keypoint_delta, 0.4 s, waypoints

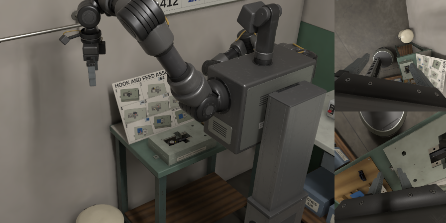R 231 1085 1696, 0 100 0, -94 0 -35, 40. L -236 622 1269, 0 100 0, -9 0 100, 110. Base. Camera 1169, 1 52 86, 100 -2 0

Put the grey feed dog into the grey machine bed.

R610523559501500499500501503 L500500500500500500500499500 B500500500
